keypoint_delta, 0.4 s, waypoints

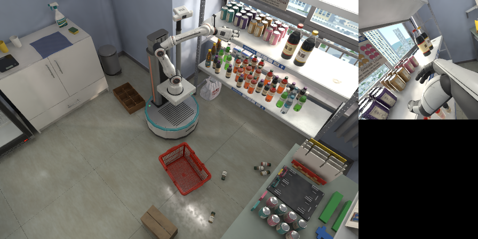R 472 1158 1805, 56 39 73, 79 1 -61, 70, tips 21 21 177, 33 112 178, 9 113 178, -14 57 94, -30 56 84. Base. Camera 2333, 0 81 59, 100 -1 0

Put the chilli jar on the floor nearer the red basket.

R512587430534544465511537427t500498500i500503500m500502500r500500500l501500500 B500500500
